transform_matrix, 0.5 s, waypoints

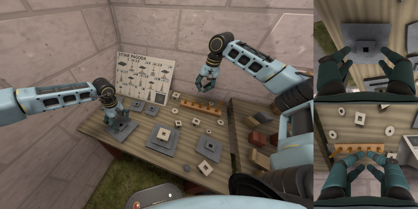R 513 -368 896, 0 0 -100, 57 82 0, 4, tips 19 -10 131, 19 10 131, -19 10 131, -19 -10 131. L 489 105 777, 0 0 -100, 67 -75 0, 66, tips 19 41 131, 19 -41 132, -19 -41 132, -19 41 131. Base. Camera 131 -20 1253, 66 -16 -73, -23 -97 0
right matrix: -0.822 0.569 -0.003 0.513 0.569 0.822 0.001 -0.368 0.003 -0.001 -1.000 0.896; gripper: 0.004; thumb: 0.019 -0.010 0.131; index: 0.019 0.010 0.131; middle: -0.019 0.010 0.131; ring: -0.019 -0.010 0.131
left matrix: 0.745 0.667 0.001 0.489 0.667 -0.745 0.002 0.105 0.002 -0.001 -1.000 0.777; gripper: 0.066; thumb: 0.019 0.041 0.131; index: 0.019 -0.041 0.132; middle: -0.019 -0.041 0.132; ring: -0.019 0.041 0.131
base: 0.000 0.000 0.000

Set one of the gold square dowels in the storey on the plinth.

right matrix: -0.822 0.569 -0.004 0.536 0.569 0.822 0.001 -0.358 0.004 -0.001 -1.000 0.874; gripper: 0.024; thumb: 0.019 -0.020 0.131; index: 0.019 0.020 0.131; middle: -0.019 0.020 0.131; ring: -0.019 -0.020 0.131
left ring: -0.019 0.041 0.132
